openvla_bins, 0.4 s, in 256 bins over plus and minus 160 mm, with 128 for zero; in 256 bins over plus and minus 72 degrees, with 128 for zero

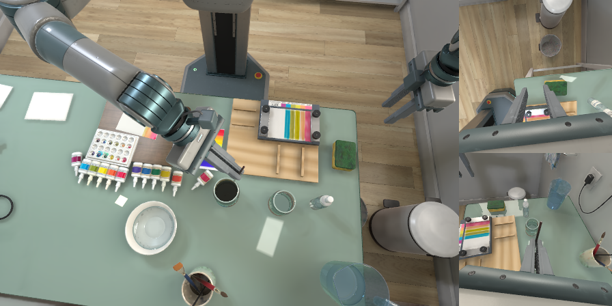R 15 46 554, 57 51 64, -44 85 -28, 5. L 445 -114 658, 1 32 95, -8 95 -31, 40. Base. Camera 770, -1 -32 -95

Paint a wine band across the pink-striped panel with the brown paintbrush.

123 150 177 128 128 128 0 128 128 128 128 128 128 80 128 128 128
